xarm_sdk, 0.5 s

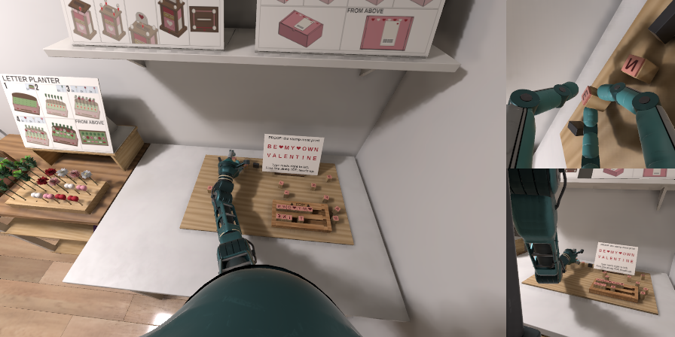R 717 157 50, 90 -2 -43, -43 0 -90, 25, tips 0 -26 153, 16 9 153, -16 9 153. Base. Camera 107 7 725, 64 6 -76, 9 -100 0
arm.set_servo_cartesian([717.1, 156.6, 49.7, -115.7, -0.3, -90.9])
arm.set_gripper_position(145)
arm.move_thumb(0.0, -25.5, 152.8)
arm.move_index(16.0, 9.2, 152.9)
arm.move_middle(-16.2, 9.4, 152.7)
base.move(0.0, 0.0, 0.0)

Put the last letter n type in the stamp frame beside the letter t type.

arm.set_servo_cartesian([718.1, 156.1, 46.2, -115.5, -0.2, -90.9])
arm.set_gripper_position(60)
arm.move_thumb(0.0, -25.5, 153.1)
arm.move_index(9.7, 5.6, 150.0)
arm.move_middle(-9.6, 5.6, 149.9)
